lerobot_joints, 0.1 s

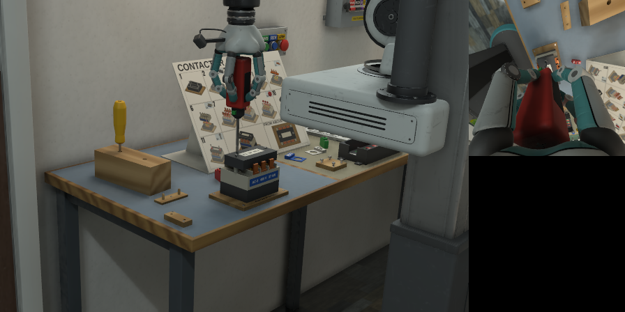R joints -9 5 137 -2 39 81, 404 51 253, -1 -2 -100, 33 -94 2, 34, tips 0 -32 146, 25 -10 145, 8 20 144, -12 18 145, -26 -9 146. Torso joints 784. Base. Camera -519 1077 548, 64 -71 -30, -73 -68 4
{"j1.pos": -9.1, "j2.pos": 5.1, "j3.pos": 136.8, "j4.pos": -1.9, "j5.pos": 38.8, "j6.pos": 81.2, "grip.pos": 21, "thumb_x.pos": 0.0, "thumb_y.pos": -32.0, "thumb_z.pos": 145.5, "index_x.pos": 25.3, "index_y.pos": -10.0, "index_z.pos": 145.5, "middle_x.pos": 7.6, "middle_y.pos": 19.8, "middle_z.pos": 144.4, "ring_x.pos": -12.3, "ring_y.pos": 17.5, "ring_z.pos": 145.3, "little_x.pos": -25.5, "little_y.pos": -9.2, "little_z.pos": 145.8, "t1.pos": 783.7, "forward.pos": 0.0, "left.pos": 0.0, "turn_left.pos": 0.0}

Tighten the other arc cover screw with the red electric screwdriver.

{"j1.pos": -9.1, "j2.pos": 5.6, "j3.pos": 137.1, "j4.pos": -1.8, "j5.pos": 37.9, "j6.pos": 81.1, "grip.pos": 12, "thumb_x.pos": -2.0, "thumb_y.pos": 6.3, "thumb_z.pos": 119.5, "index_x.pos": -19.7, "index_y.pos": 7.5, "index_z.pos": 104.5, "middle_x.pos": 6.4, "middle_y.pos": -19.9, "middle_z.pos": 118.4, "ring_x.pos": -0.7, "ring_y.pos": -21.4, "ring_z.pos": 114.5, "little_x.pos": 23.4, "little_y.pos": 1.4, "little_z.pos": 102.9, "t1.pos": 783.3, "forward.pos": -0.1, "left.pos": 0.0, "turn_left.pos": 0.0}
